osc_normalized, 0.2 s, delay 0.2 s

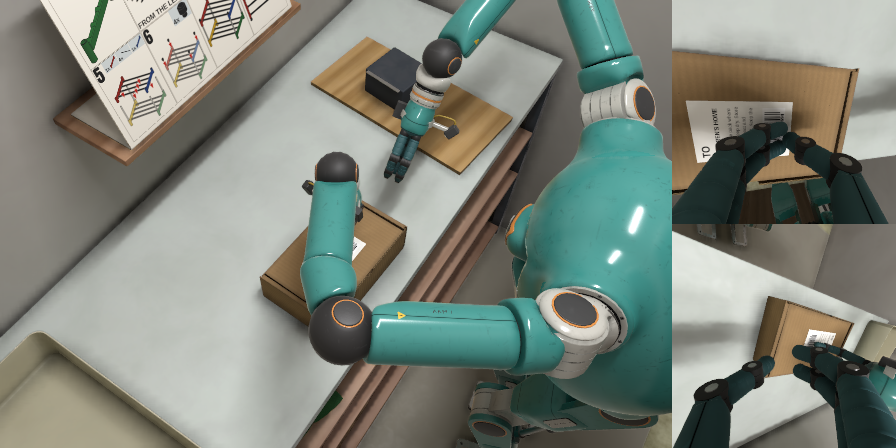R 430 -77 173, 14 52 -84, -13 85 51, 19, tips 0 -19 145, 12 17 146, -12 17 146. L 482 55 109, -1 -19 -98, -24 -95 19, 0, tips 0 7 143, 12 -4 146, -12 -5 146. Base. Camera 228 743 1195, 21 -53 -82, -93 -37 0

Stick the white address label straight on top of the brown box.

[0.000, 0.000, 0.000, 0.000, 0.000, 0.000, 0.70, 0.000, 0.000, 0.000, 0.000, 0.000, 0.000, 0.000, 0.000, 0.000, 0.000, 0.000, -0.059, 0.000, 0.000, 0.000, 1.00, 0.000, -0.050, -0.032, 0.000, 0.042, -0.026, 0.000, 0.039, -0.026, 0.000, 0.000, 0.000]
